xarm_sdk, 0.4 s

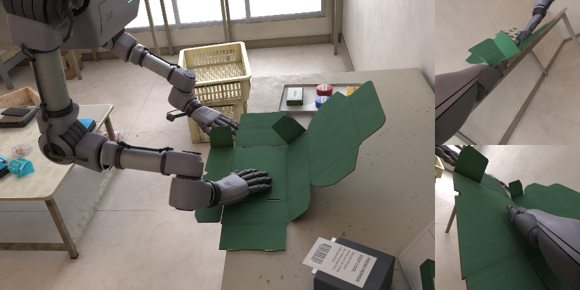R 335 -101 758, 14 29 -95, 58 76 31, 30, tips 56 104 75, 30 143 97, 5 154 102, -20 145 97, -44 122 85. L 206 205 740, 39 -25 -89, -75 47 -46, 28, tips 56 -104 74, 30 -141 100, 5 -152 104, -20 -144 98, -44 -120 88. Base. Camera 574 -929 1512, -26 80 -54, 96 23 -13
right.set_servo_cartesian([335.2, -101.3, 757.8, 161.7, -3.3, 143.8])
right.set_gripper_position(263)
right.move_thumb(55.8, 103.6, 74.6)
right.move_index(30.3, 143.0, 96.6)
right.move_middle(5.0, 153.6, 101.5)
right.move_ring(-20.1, 144.9, 97.2)
right.move_little(-44.2, 121.9, 85.1)
left.set_servo_cartesian([205.6, 205.4, 739.7, -152.4, -0.2, -121.9])
left.set_gripper_position(245)
left.move_thumb(56.0, -103.6, 74.3)
left.move_index(30.0, -140.7, 100.3)
left.move_middle(5.0, -152.0, 103.5)
left.move_ring(-20.1, -144.4, 97.7)
left.move_little(-43.9, -120.3, 87.8)
base.move(0.0, 0.0, 0.0)

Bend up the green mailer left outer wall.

right.set_servo_cartesian([326.7, -100.2, 741.8, 167.5, -4.8, 144.4])
right.set_gripper_position(129)
right.move_thumb(56.6, 103.2, 74.5)
right.move_index(30.1, 142.9, 96.7)
right.move_middle(5.0, 133.6, 118.7)
right.move_ring(-18.1, 129.4, 111.5)
right.move_little(-44.0, 121.8, 85.2)
left.set_servo_cartesian([221.3, 230.3, 763.4, -154.5, 0.1, -137.7])
left.set_gripper_position(254)
left.move_thumb(55.9, -103.7, 74.3)
left.move_index(30.2, -143.2, 96.6)
left.move_middle(5.0, -154.2, 100.5)
left.move_ring(-20.1, -144.5, 97.3)
left.move_little(-44.6, -122.1, 85.1)
